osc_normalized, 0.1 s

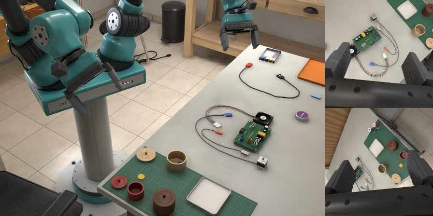R 712 -201 1170, 67 25 -70, -20 -85 -49, 94. L 593 358 1107, 70 -30 -65, -41 -91 -1, 94. Camera 1336 -431 1642, -67 43 -61, 54 84 1

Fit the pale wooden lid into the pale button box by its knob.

[-0.045, 0.083, -0.071, -0.042, 0.054, 0.055, -1.00, 0.000, 0.000, 0.000, 0.000, 0.000, 0.000, -1.00]
